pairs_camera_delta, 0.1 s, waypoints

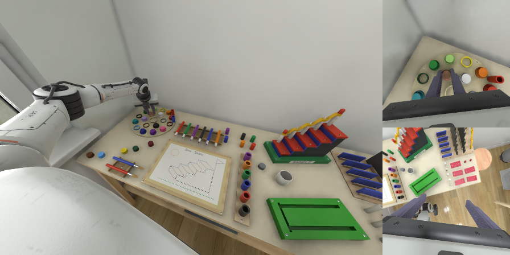R 492 162 75, 12 63 77, 72 47 -50, 128. L -261 -101 832, -9 36 93, 98 -14 15, 26. Base. Head 29 43. Camera 1277, 0 -73 -68

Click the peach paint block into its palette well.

R: position x=+0 y=+0 z=+0 rotation rx=-0.3 ry=-0.6 rz=-0.2 | L: position x=+1 y=+1 z=-1 rotation rx=-0.5 ry=+0.1 rz=+0.1 grip=+12 | base forward=+0 left=+0 turn_left=+0.0 | head pan=-0.1 tilt=+0.0
